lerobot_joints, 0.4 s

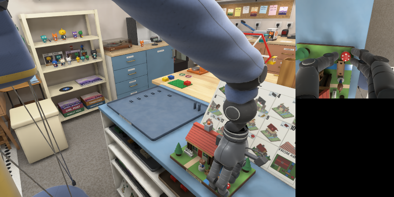R joints 62 96 -97 89 -54 3 -86, 398 -906 46, 0 1 -100, -99 17 0, 31, tips 0 -28 176, 15 26 178, -15 27 178. Torso joints 848. Camera -47 -1036 544, 63 64 -43, 69 -72 -7
{"j1.pos": 62.0, "j2.pos": 96.0, "j3.pos": -97.2, "j4.pos": 88.8, "j5.pos": -54.4, "j6.pos": 3.2, "j7.pos": -86.5, "grip.pos": 21, "thumb_x.pos": 0.0, "thumb_y.pos": -27.5, "thumb_z.pos": 176.4, "index_x.pos": 15.2, "index_y.pos": 26.2, "index_z.pos": 178.0, "middle_x.pos": -15.2, "middle_y.pos": 26.7, "middle_z.pos": 177.9, "t1.pos": 848.0}

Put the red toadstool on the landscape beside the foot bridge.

{"j1.pos": 62.4, "j2.pos": 96.9, "j3.pos": -96.1, "j4.pos": 89.6, "j5.pos": -55.9, "j6.pos": 3.0, "j7.pos": -86.6, "grip.pos": 22, "thumb_x.pos": 0.0, "thumb_y.pos": -28.3, "thumb_z.pos": 176.3, "index_x.pos": 15.2, "index_y.pos": 27.9, "index_z.pos": 178.0, "middle_x.pos": -15.2, "middle_y.pos": 27.7, "middle_z.pos": 177.9, "t1.pos": 848.2}
